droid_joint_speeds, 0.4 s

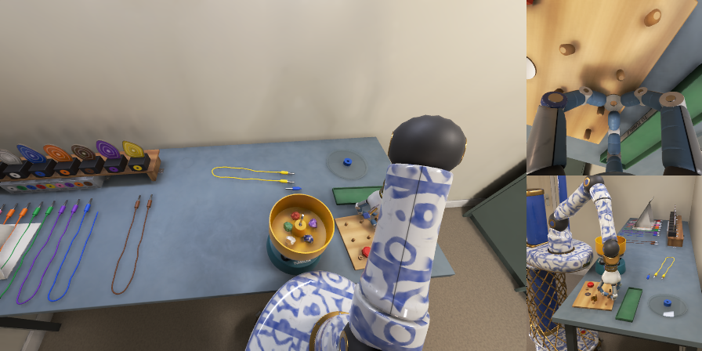R joints -8 45 -23 108 31 34 -61, 500 -76 9, 0 1 -100, 90 43 1, 23, tips 0 -21 132, 16 9 133, -17 10 132. Torso joints 586. Base. Head 19 52. Camera 11 175 753, 58 20 -79, 32 -95 0

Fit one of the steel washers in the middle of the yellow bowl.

[-0.05, -0.14, -0.06, 0.03, -0.09, 0.11, 0.03, 0.94, 0.000, 0.000, 0.000, 0.000, 0.000, 0.000, 0.000, 0.000, 0.000, 0.000, 0.000, 0.000, 0.000, 0.00, 0.00]
